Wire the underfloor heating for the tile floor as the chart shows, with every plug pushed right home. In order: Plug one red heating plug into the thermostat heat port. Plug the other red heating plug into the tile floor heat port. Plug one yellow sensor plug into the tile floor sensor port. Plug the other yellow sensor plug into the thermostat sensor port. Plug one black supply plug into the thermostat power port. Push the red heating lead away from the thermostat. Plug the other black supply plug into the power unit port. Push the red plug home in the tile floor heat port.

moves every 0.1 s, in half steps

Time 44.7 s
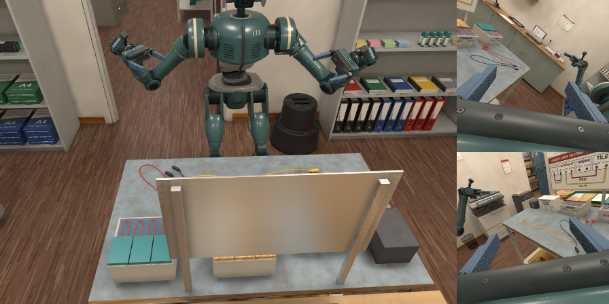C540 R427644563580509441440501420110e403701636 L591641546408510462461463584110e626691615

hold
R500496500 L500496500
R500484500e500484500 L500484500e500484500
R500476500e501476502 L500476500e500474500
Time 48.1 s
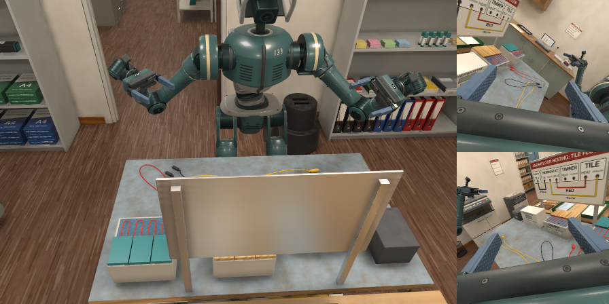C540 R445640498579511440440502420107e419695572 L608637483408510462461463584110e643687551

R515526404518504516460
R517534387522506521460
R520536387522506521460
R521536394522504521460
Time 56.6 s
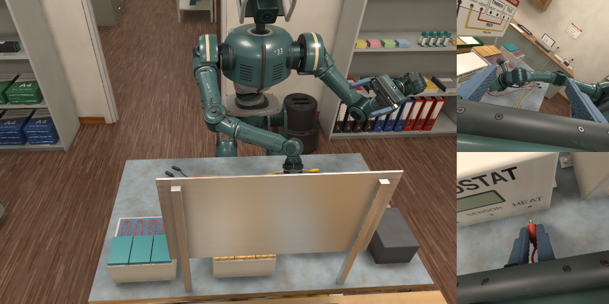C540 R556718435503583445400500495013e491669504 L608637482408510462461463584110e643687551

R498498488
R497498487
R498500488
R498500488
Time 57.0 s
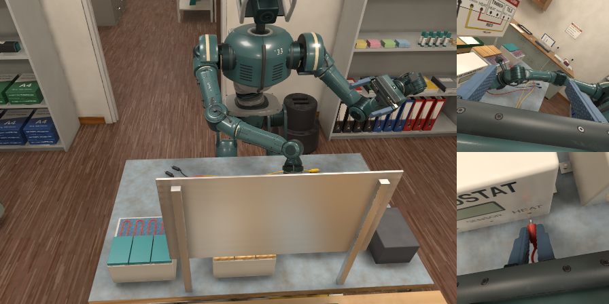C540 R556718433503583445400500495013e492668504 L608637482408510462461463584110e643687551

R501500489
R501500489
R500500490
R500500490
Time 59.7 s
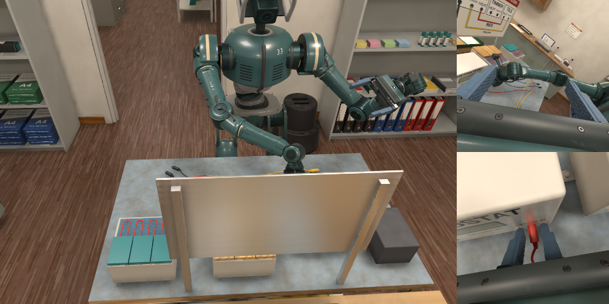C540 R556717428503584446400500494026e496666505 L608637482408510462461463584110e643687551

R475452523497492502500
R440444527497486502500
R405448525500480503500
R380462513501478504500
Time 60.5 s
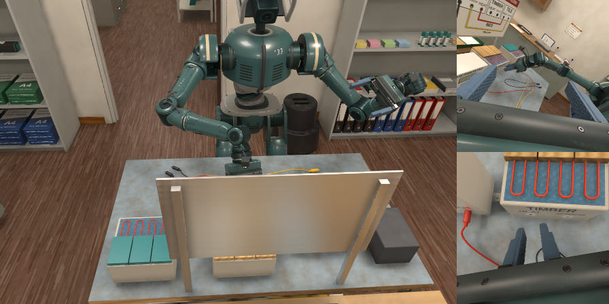C540 R513703434514582445406494467021e448664507 L608637482408510462461463584110e643687551

R368496497501478504500
R369498496498478504500
R369502496498478504500
R371502495498476504500
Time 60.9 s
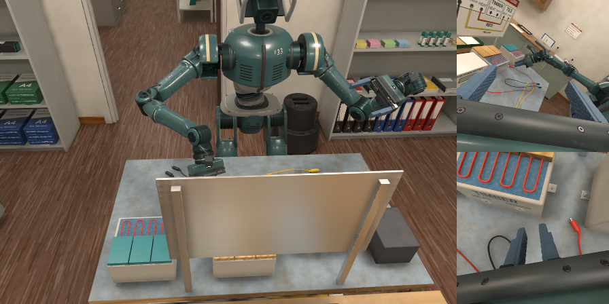C540 R485703433521582447413491452021e428662518 L608637482408510462461463584110e643687551

R374508493498476504500
R389522486497478502500
R411534478497480502500
R447542475500484503500
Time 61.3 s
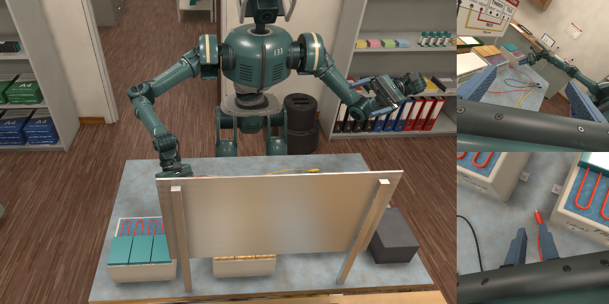C540 R463708430527581449421488439021e419661527 L608637482408510462461463584110e643687551

R481538476498490501500
R500524487
hold
hold
R500500500
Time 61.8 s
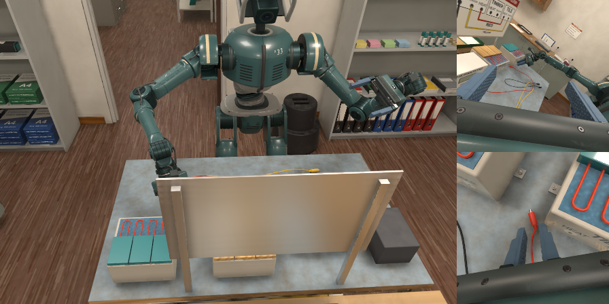C540 R462712428529581449423488437021e421663525 L608637482408510462461463584110e643687551

hold
R505510493501504502500
R513528484502510503500
R520544477502512503500
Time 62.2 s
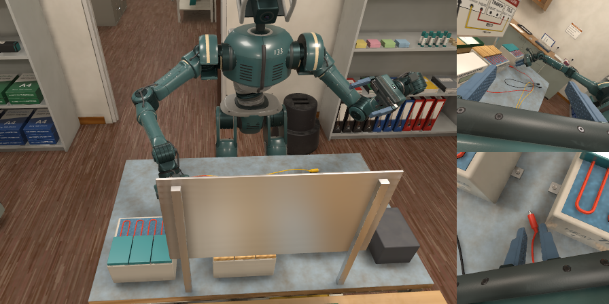C540 R464716425525582449421487440021e423664524 L608637482408510462461463584110e643687551

R519550472503510500500
R514544476
R509532485500502500500
R503520495
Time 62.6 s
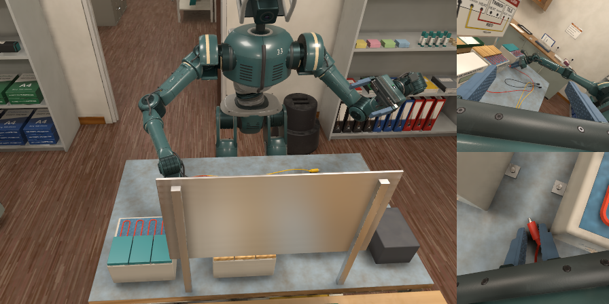C540 R466724421524583449419488443021e429668519 L608637482408510462461463584110e643687551

hold
hold
R500500500500500500479
hold
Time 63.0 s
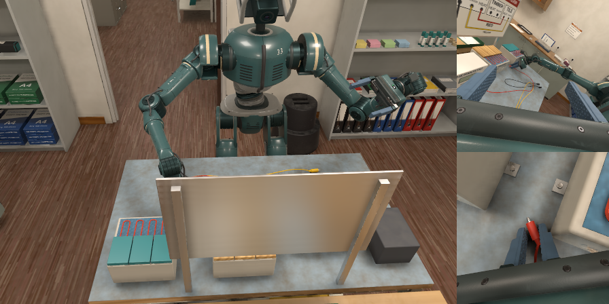C540 R466725421524583449419488443016e430668519 L608637482408510462461463584110e643687551

hold
hold
hold
hold
R487476516500502500500
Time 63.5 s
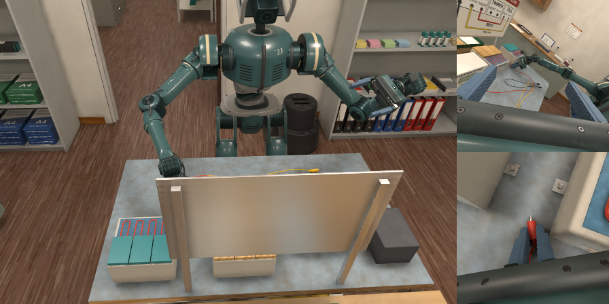C540 R466725421524583449419488443012e430668519 L608637482408510462461463584110e643687551

R471450531500506500500
R452428548500516497500
R442426559503528495500
R444456555505542491500
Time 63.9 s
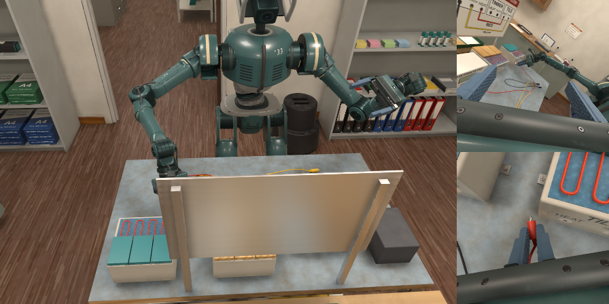C540 R457711431519583447412490453012e418662528 L608637482408510462461463584110e643687551

R453494540506554488500e467482536
R461524515504554489500
R470536491503546490500
R483536472502530493500
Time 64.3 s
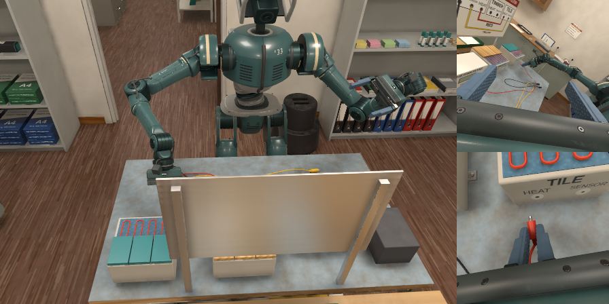C540 R450713435507583445401498484012e414661532 L608637482408510462461463584110e643687551

R494524464500514497500
R501512476500504500500
R501504492
hold
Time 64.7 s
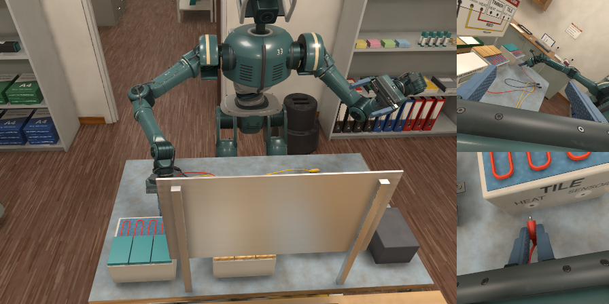C540 R448717430503583445400500494012e418663528 L608637482408510462461463584110e643687551

hold
hold
R498500497
R494498492
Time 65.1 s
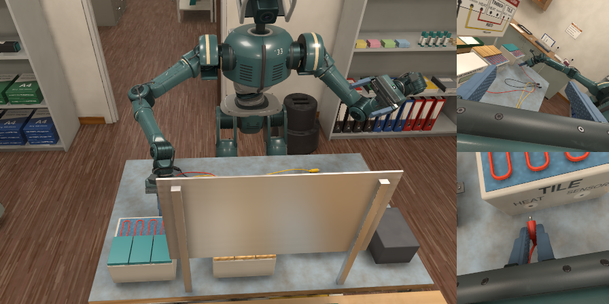C540 R448717429503583445400500494012e418663528 L608637482408510462461463584110e643687551

R494498489
R497500490
R498500488
R498500488
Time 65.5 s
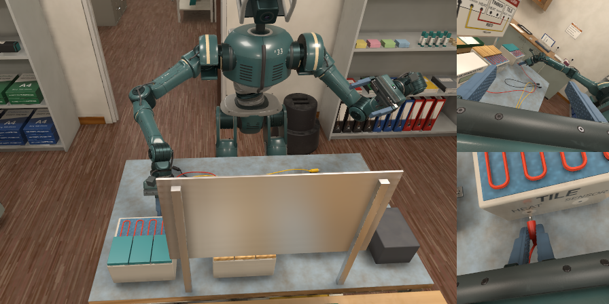C540 R447717427503583445400500494012e419663527 L608637482408510462461463584110e643687551

R500500490
R500500490
R501500489
R500500490
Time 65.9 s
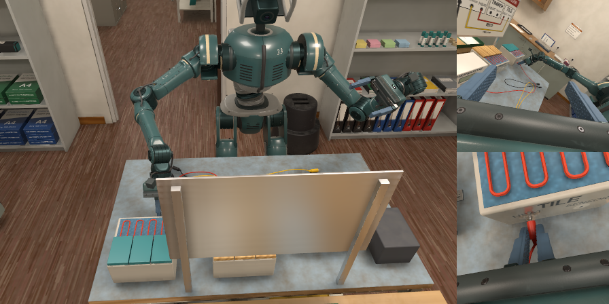C540 R447717425503584445400500494013e421664525 L608637483408510462461463584110e643687551

R498500488
R500500487
R500500484
R501500482
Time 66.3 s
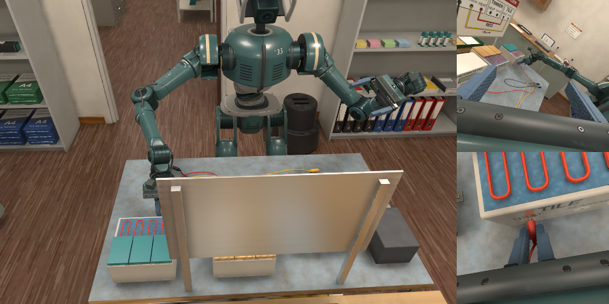C540 R447717424503584446400500494013e422664524 L608637483408510462461463584110e643687551

R501500479
hold
R498498491
R498498494
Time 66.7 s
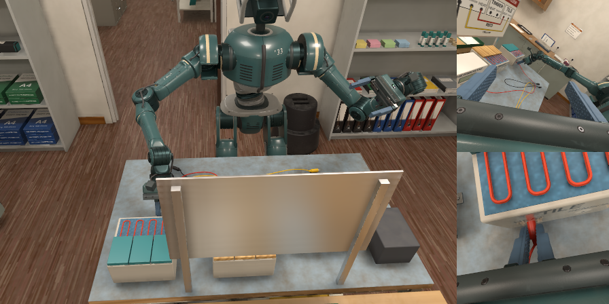C540 R447717423503584446400500494012e423664523 L608637483408510462461463584110e643687551

hold
hold
R500500500500500500500
hold
hold
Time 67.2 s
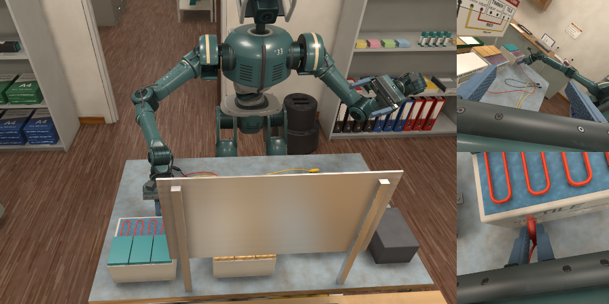C540 R447717423503584446400500494012e423664524 L608637482408510462461463584110e643687551

hold
R500500500500500500514
hold
hold
hold
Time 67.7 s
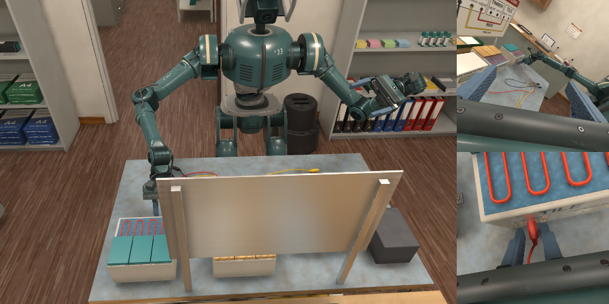C540 R447717423503584446400500494026e423664524 L608637482408510462461463584110e643687551

hold
R506484511497494500500
R514462524497488500500
R540450545499478498500
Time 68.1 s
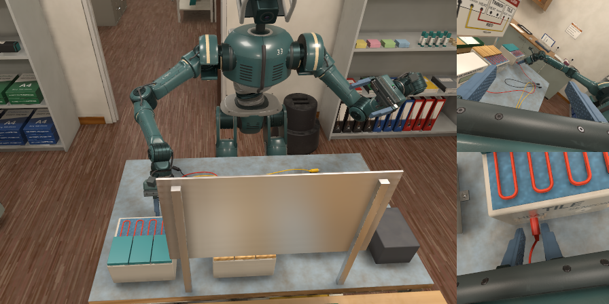C540 R448715425505584445400500491026e420662526 L608637482408510462461463584110e643687551

R570452559500468500500
R592464565500462500500
R604474563500462500500
R610484561502464499500
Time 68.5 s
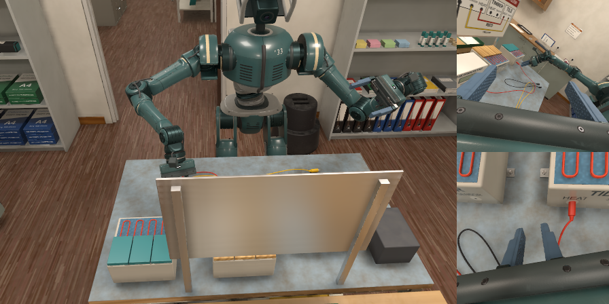C540 R467705439519583448406500465026e416660530 L608637482408510462461463584110e643687551

R614490560502464499500
R614494557500462500500
R616496556500462500500e521504475
R616496556502464499500
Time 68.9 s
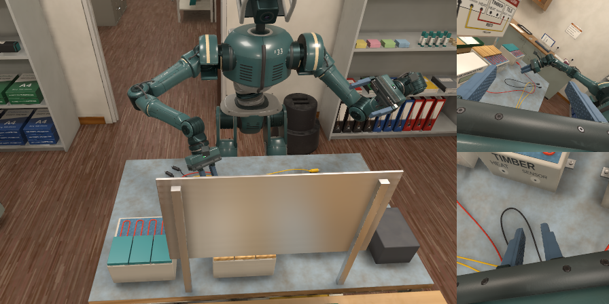C540 R488704450531583454417499444026e419661527 L608637482408510462461463584110e643687551

R614496557502464499500
R613496559500464500500
R613496556499464498500
R613498556499464498500
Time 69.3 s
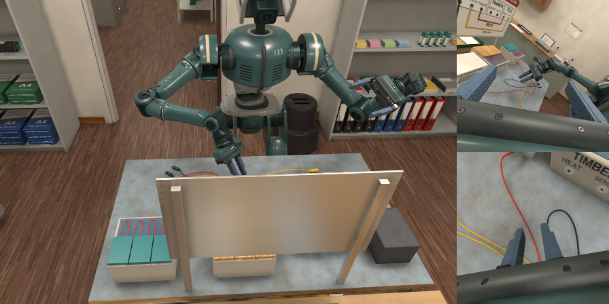C540 R513703462542583464435500424026e428664519 L608637482408510462461463584110e643687551

R612498557502464499500
R613498559502462499500
R610500558500462500500e573506460
R610502558500464500500e577504462
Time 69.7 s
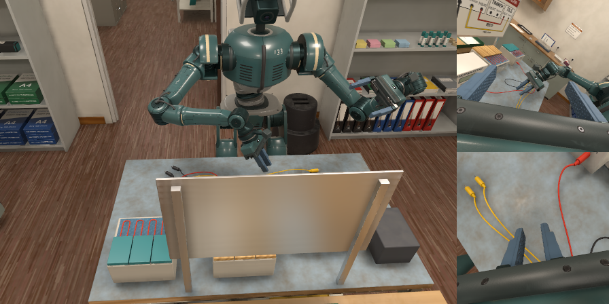C540 R540703476551583479461500408026e442667510 L608637482408510462461463584110e643687551

R610504558500464500500
R612508557500464500500
R609514554500464497500
R598522547500466497500
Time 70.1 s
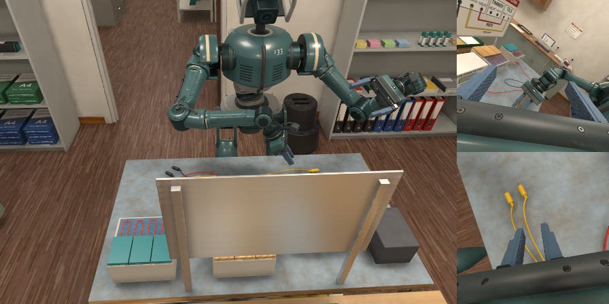C540 R561704486555583491484500401026e461669504 L608637482408510462461463584110e643687551

R585530537500472500500
R564532526500480500500
R542530515499486498500
R519520505
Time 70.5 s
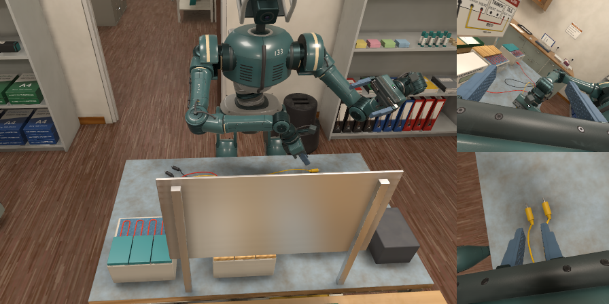C540 R579711493556583502504500400026e475672504 L608637482408510462461463584110e643687551

R506508501
hold
hold
R517518505501494502500
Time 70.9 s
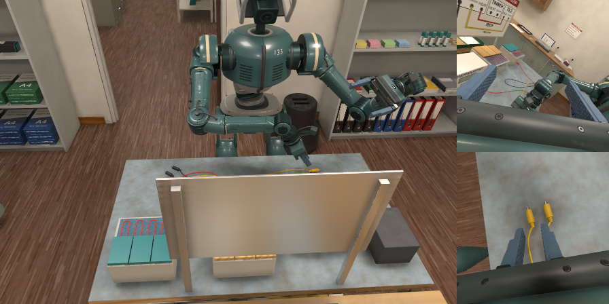C540 R579712494556583502505500400026e475672504 L608637482408510462461463584110e643687551

R533538507501488502500
R542548508501488502500
R539548507500492500500
R527538504
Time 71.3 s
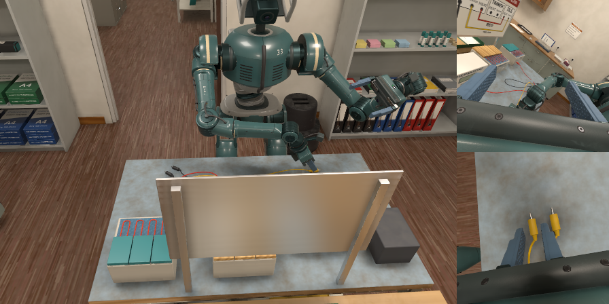C540 R587721495555583507512501401026e484676506 L608637482408510462461463584110e643687551

R512528503
R503514500
hold
hold
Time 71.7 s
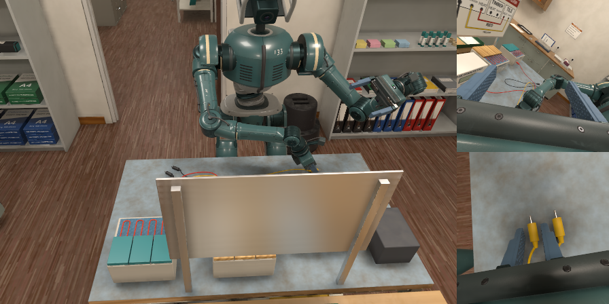C540 R589725495555583507512500401026e486677507 L608637482408510462461463584110e643687551

R500500500500500500474
hold
hold
hold
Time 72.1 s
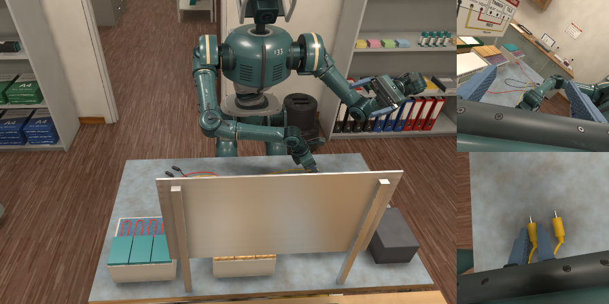C540 R589725495555583507512500401013e486677507 L608637482408510462461463584110e643687551

hold
hold
R492474496500508500500
R479450489500516500500
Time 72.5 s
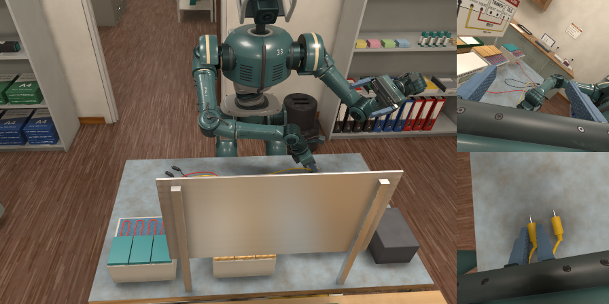C540 R588722495555583505509500400012e485677506 L608637482408510462461463584110e643687551

R449438477500524500500
R418442468501530502500
R399452460500534500500
R390466457500534500500
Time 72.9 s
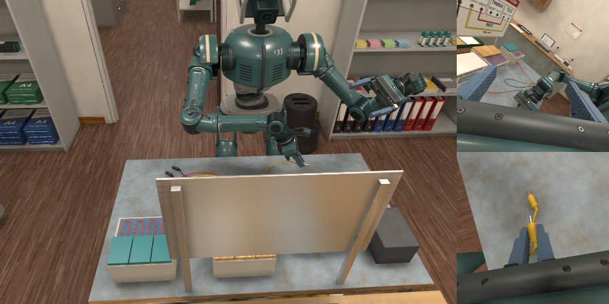C540 R570710488555583492486500401012e469671504 L608637482408510462461463584110e643687551

R385478458501532502500
R383484455501532502500
R383490455500532500500
R381492456500530500500
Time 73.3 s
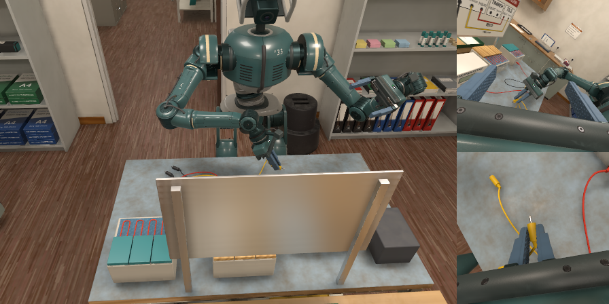C540 R544707479552583480463500407012e447669509 L608637482408510462461463584110e643687551

R382494458501530502500
R381498456501530502500
R381500456500530500500e423478548
R381500456500532500500
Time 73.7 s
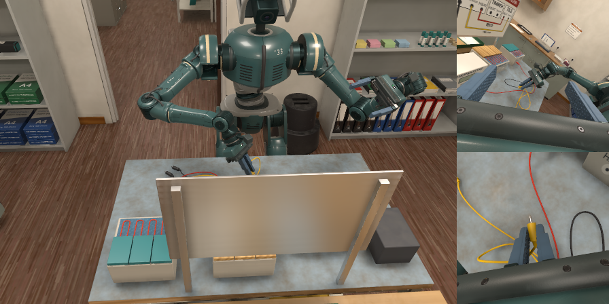C540 R522706471547583470446501416012e429666519 L608637482408510462461463584110e643687551

R381502456500532500500
R380504458500532500500
R380506458500532503500
R380508458500532503500
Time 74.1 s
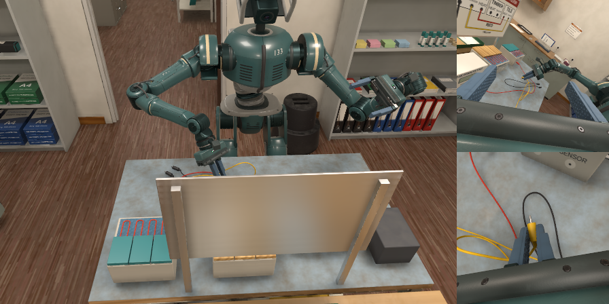C540 R493707461537583459425500434012e417662530 L608637482408510462461463584110e643687551

R381510459500530500500
R380510458500532500500
R381512459500532500500
R382514458500532500500e481482525
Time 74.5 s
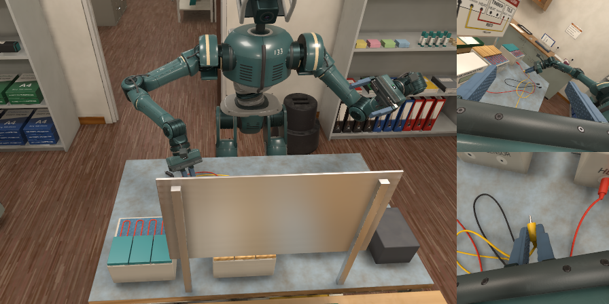C540 R470709453528583452413501450012e410659538 L608637482408510462461463584110e643687551

R381516456498532501500
R383516455500532503500
R385520451501532502500
R389520447500534500500
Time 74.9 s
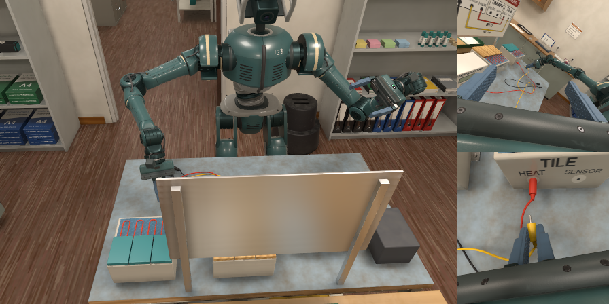C540 R442713442514584447403500475012e409657541 L608637482408510462461463584110e643687551

R405522445498530501500
R425522444498526501500
R454518452498520501500
R477514462500514503500
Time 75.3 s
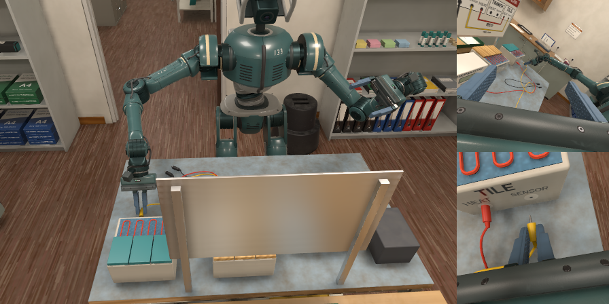C540 R428717431504583445400500493012e412660535 L608637482408510462461463584110e643687551

R493508478
R499502493500502500500
R502500499
hold
R502500499
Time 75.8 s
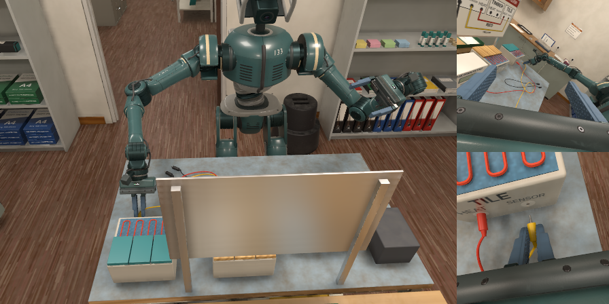C540 R427718429503583445400500495012e414661533 L608637482408510462461463584110e643687551

R501498494
R501498492
R500498490
R498498488
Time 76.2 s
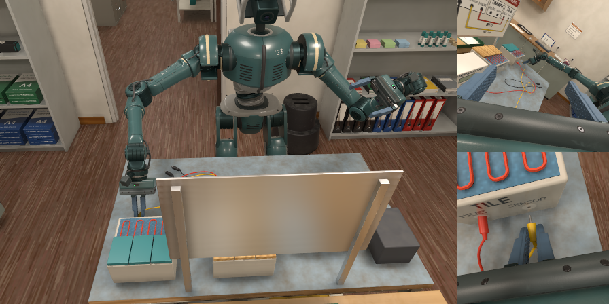C540 R427718428503583445400500495012e415662531 L608637482408510462461463584110e643687551

R501498489
R501498489
R500498490
R500500490
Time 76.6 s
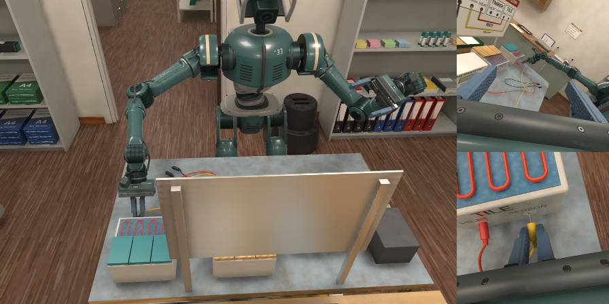C540 R427717425503583445400500494012e417662529 L608637482408510462461463584110e643687551

R501500489
R503500490
R503500490
R501500489497500500500
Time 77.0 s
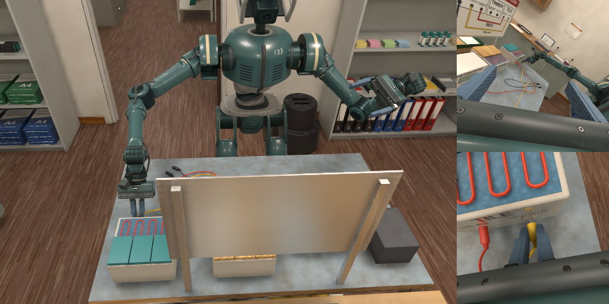C540 R427717424503584445400500495012e419662528 L608637482408510462461463584110e643687551

R502500486
R502500486
R502500486
R502500483
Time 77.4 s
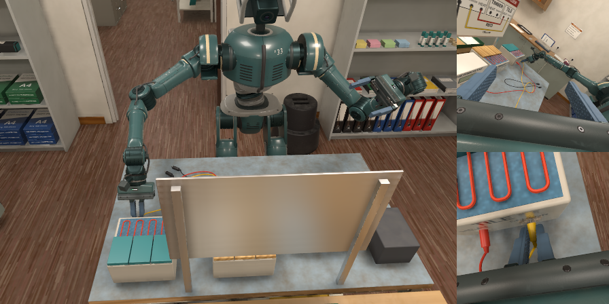C540 R427717422503584445400500495012e420663526 L608637483408510462461463584110e643687551

R502500480
R503500478
R502500486
R502500493
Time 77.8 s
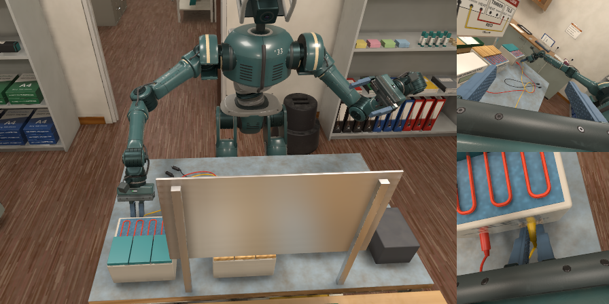C540 R427717421503584446400500495012e421663525 L608637483408510462461463584110e643687551

R501500494
hold
hold
R500500500500500500500
hold
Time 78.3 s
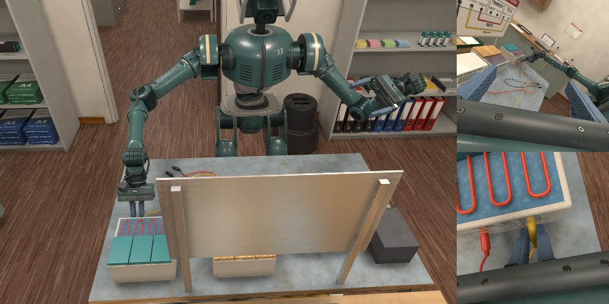C540 R427717421503584445400500495012e421663525 L608637482408510462461463584110e643687551

hold
hold
R502500499500500500514
hold
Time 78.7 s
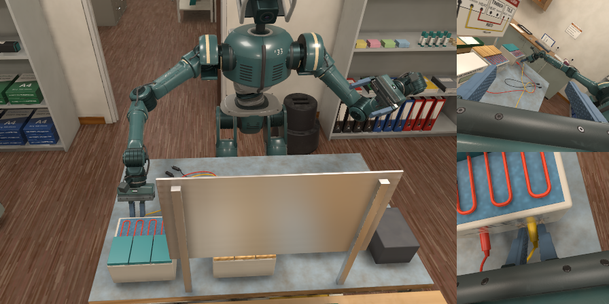C540 R428717421503584445400500495022e421663525 L608637482408510462461463584110e643687551

R500502500
hold
R499490506 L500504500503496500460
R499466518497498500500 L503514498510484500460
